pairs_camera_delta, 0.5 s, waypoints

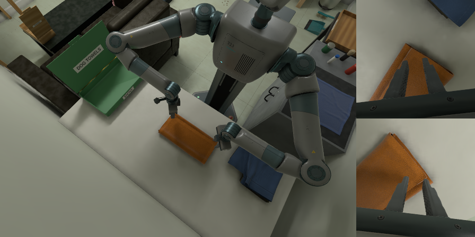R -36 -29 1094, -2 43 90, -12 -90 43, 32. L 230 150 1038, -7 35 94, 11 93 -34, 32. Base. Camera 1112, 3 -34 -94

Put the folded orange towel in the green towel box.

R: position x=-11 y=+11 z=-9 rotation rx=+0.8 ry=-7.2 rz=-20.1 | L: position x=-9 y=+14 z=-9 rotation rx=+3.7 ry=-8.1 rz=-19.7 | base forward=+0 left=+0 turn_left=+0.0
